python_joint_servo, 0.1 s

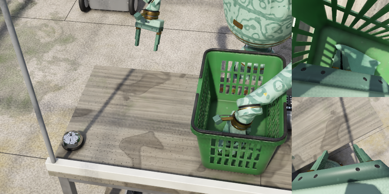R joints 81 42 -95 103 -137 68 21, 524 -150 123, 37 21 -90, 49 -87 -1, 79. L joints 79 52 -102 60 123 -61 -22, 556 419 47, 20 -20 -96, -65 -76 3, 3. Torso joints 402. Camera 1307 1166 1301, -36 -62 -70, -84 54 -5
right.servo_j([1.415, 0.741, -1.655, 1.797, -2.394, 1.187, 0.358])
right.gripper.move(0.079)
left.servo_j([1.378, 0.906, -1.778, 1.046, 2.143, -1.065, -0.392])
left.gripper.move(0.003)
torso.move(0.402)

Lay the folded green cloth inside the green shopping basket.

left.servo_j([1.371, 0.899, -1.769, 1.030, 2.154, -1.077, -0.426])
